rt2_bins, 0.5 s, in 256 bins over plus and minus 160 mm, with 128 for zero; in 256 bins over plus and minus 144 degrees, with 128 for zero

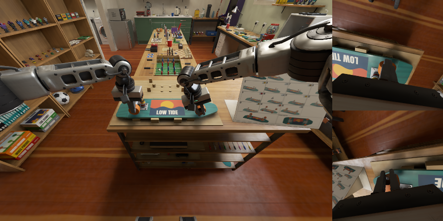R 490 -169 89, 0 -44 -90, 1 90 -44, 12. L 492 154 105, 0 0 -100, 1 100 0, 0. Base. Head 0 45. Camera 121 0 473, 71 0 -71, 0 -100 0

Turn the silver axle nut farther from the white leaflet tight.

0 128 126 129 150 128 128 255 128 129 122 128 128 128 255 128 128 128 128 128
